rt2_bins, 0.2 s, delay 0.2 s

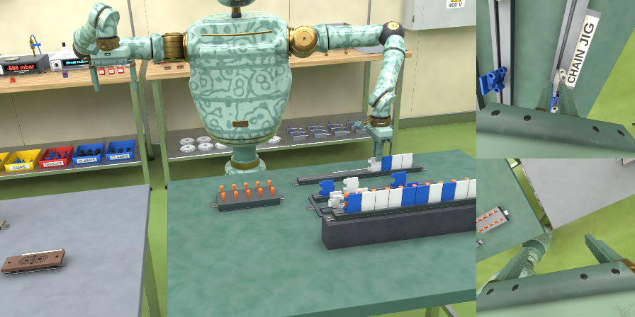R 382 -370 1240, 0 0 -100, 0 -100 0, 110. L 275 483 924, 0 0 -100, -98 -19 0, 16. Camera 1748 113 1590, -91 -7 -41, -6 100 -6

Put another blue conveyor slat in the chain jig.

0 128 128 128 128 128 128 0 129 128 138 128 128 128 219
